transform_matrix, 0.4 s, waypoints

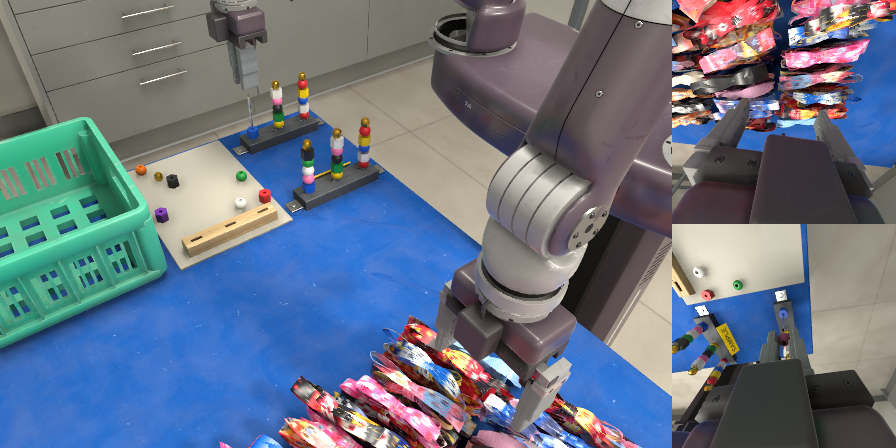R 319 -439 139, 0 0 -100, 2 -100 0, 17. L 373 179 107, 0 0 -100, 0 -100 0, 94. Base. Camera 650 329 566, -41 -61 -68, -83 56 0
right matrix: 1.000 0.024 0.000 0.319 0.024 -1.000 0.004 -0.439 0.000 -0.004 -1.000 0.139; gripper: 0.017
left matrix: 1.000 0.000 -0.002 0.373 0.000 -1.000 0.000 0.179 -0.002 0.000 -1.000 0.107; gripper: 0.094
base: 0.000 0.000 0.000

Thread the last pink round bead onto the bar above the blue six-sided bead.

right matrix: 1.000 0.001 -0.001 0.318 0.001 -1.000 0.004 -0.438 -0.001 -0.004 -1.000 0.135; gripper: 0.000
left matrix: 1.000 0.000 -0.001 0.373 0.000 -1.000 0.001 0.178 -0.001 -0.001 -1.000 0.107
